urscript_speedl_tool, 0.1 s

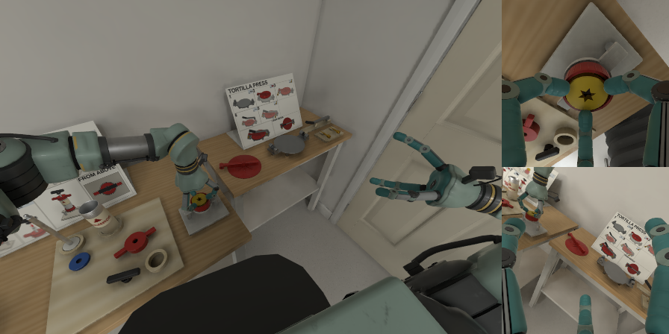R 322 305 306, -84 7 53, 54 4 84, 142, tips 0 -82 147, 71 41 147, -71 41 147. L -176 501 362, 0 100 0, 97 0 25, 43, tips 0 32 133, 25 -14 132, -25 -14 133. Base. Camera 575, 0 69 72, 100 0 0

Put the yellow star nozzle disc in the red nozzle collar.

speedl(in_tool([0.000, 0.000, 0.000, 0.00, 0.00, 0.00]), a=5) # right
rq_move(0) # right
set_thumb([0.000, 0.000, 0.000]) # right
set_index([0.000, 0.000, 0.000]) # right
set_middle([0.000, 0.000, 0.000]) # right
speedl(in_tool([0.000, 0.000, 0.000, 0.00, 0.00, 0.00]), a=5) # left
rq_move(205) # left
set_thumb([0.000, 0.000, 0.000]) # left
set_index([0.000, 0.000, 0.000]) # left
set_middle([0.000, 0.000, 0.000]) # left
set_base([0.000, 0.000, 0.00])
